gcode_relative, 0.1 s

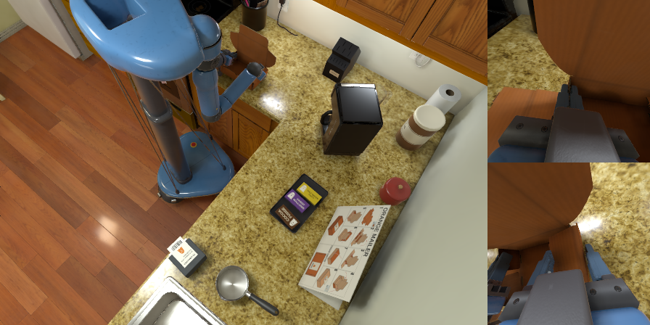R 495 -77 67, 51 37 -78, 23 -93 -29, 63. L 471 131 54, 86 22 -47, 25 -97 0, 6. Base. Camera -372 -1004 1458, 29 34 -90, 79 -61 2

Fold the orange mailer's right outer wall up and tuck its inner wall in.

T1 G91 G1 X-0.5 Y-1.3 Z-7.2 A-3.7 B-1.3 C0.3 S44.6
T2 G91 G1 X0.0 Y0.0 Z0.0 A0.0 B0.0 C0.0 S0.0
